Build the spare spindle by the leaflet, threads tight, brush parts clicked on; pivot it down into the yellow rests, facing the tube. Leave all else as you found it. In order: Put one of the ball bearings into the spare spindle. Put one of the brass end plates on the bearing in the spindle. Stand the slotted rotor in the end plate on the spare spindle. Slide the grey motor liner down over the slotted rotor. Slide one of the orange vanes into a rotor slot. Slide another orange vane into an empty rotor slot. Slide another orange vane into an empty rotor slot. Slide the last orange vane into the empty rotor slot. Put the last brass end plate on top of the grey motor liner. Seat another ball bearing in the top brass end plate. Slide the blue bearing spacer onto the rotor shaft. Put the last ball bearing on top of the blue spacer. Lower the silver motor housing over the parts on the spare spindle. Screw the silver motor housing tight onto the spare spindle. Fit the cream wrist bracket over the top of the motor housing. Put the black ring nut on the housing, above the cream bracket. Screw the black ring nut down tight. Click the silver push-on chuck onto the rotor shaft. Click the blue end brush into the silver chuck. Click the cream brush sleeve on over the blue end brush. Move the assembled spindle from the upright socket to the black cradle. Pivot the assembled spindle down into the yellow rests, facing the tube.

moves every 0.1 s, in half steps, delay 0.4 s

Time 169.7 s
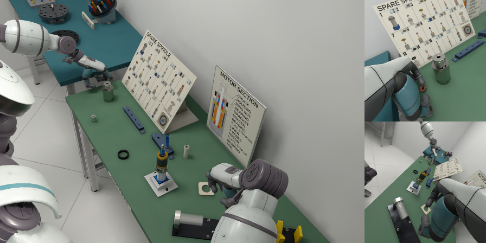C545 R543732403500600501450499587012t524535633i526581635m509555593e513725293 L418781586510597478406502467016t524468633i526416635m509445593e300681539

L507504504
L509506505
L509506505
L509506505
L507506504501500498500
L507506504
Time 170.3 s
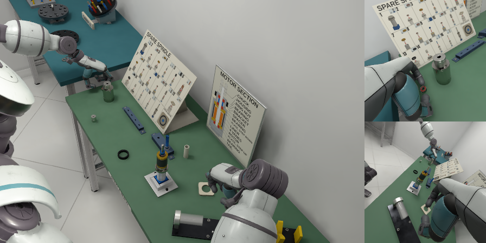C545 R543732402500600501450499587012t524535633i526581635m509555593e513725293 L419781586510597478406502467016t524468633i526416635m509445593e300682539

L507508504
L509508505
L507508504
L506508502
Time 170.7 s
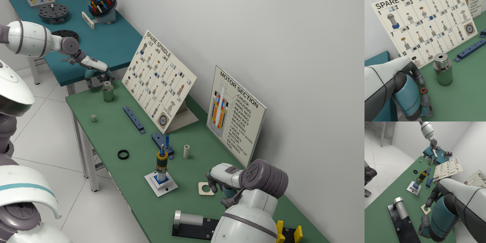C545 R543732403500600501450499587012t524535633i526581635m509555593e513725293 L421782587510597478406502467016t524468633i526416635m509445593e302683540

L504510501
L503510503
L503510503
L502508501
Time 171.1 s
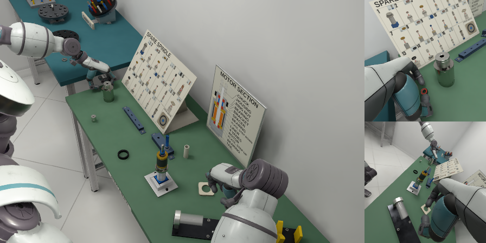C545 R543732403500600501450499587012t524535633i526581635m509555593e513725293 L423784588510597478406503467016t524468633i526416635m509445593e303685541

L500506500
L500504500
L500504500
L500506500
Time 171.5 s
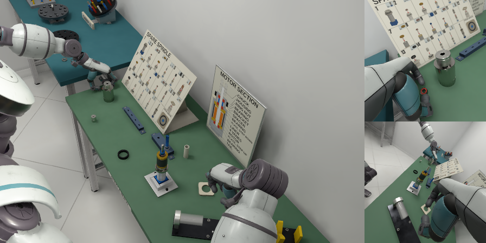C545 R543732403500600501450499587012t524535633i526581635m509555593e513725293 L423786588510597478406503467016t524468633i526416635m509445593e305686541

L500500500
hold
hold
hold
hold
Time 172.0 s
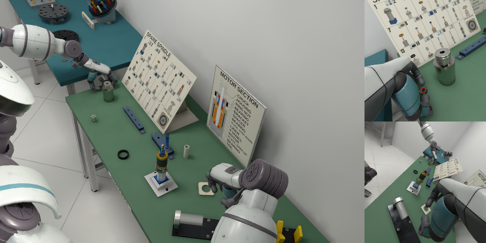C545 R543732402500600501450499587012t524535633i526581635m509555593e513725293 L423787588510597478406502467016t525467633i526416635m509445593e305687541

Lt499500500
Lt499499500i500501500
L502498501t499496500i500504500
L502494501t500495500i501505500
L500494500i501505500
Li501505500
Li500505500
Lt500498500i500505500
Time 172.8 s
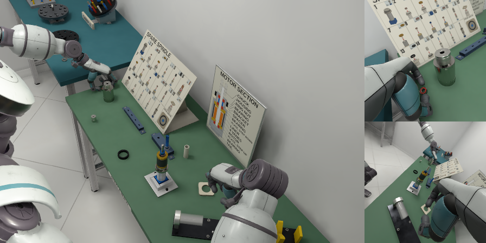C545 R543732403500600501450499587012t524535633i526581635m509555593e513725293 L423787588510597478406503467013t524466633i526419636m509445593e305686541

Lt500498500i500505500
Lt500501500i500501500
Lt500499499i500502498m500500499
Lt501496498i501504497m500500496
